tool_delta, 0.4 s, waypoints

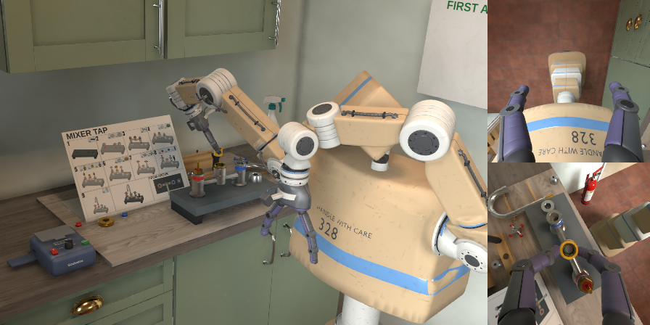R -55 636 1794, 52 85 10, 20 0 -98, 22, tips 0 -19 145, 0 19 146. L 130 591 1077, 0 100 0, -67 0 74, 126, tips 0 75 146, 0 -74 147. Base. Camera 864, 2 35 93, 100 -6 0

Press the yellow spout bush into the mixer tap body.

R502502516498501503485t500520491i500469485 L500500500 B500500500
